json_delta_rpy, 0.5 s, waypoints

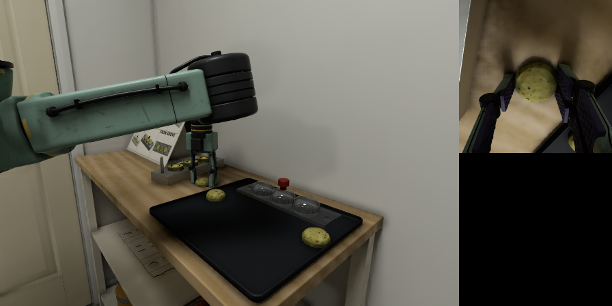R 698 148 18, 0 -1 -100, 56 -83 0, 51. Base. Camera 298 -487 281, 60 76 -23, 78 -62 0

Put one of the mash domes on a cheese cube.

{"arm": {"position": {"x": -0.1, "y": -0.1, "z": 0.2}, "rotation": {"roll": 0.1, "pitch": -0.5, "yaw": 0.0}, "grip": 0.47}, "base": {"forward": -0.2, "left": -0.3, "turn_left": 0.0}}
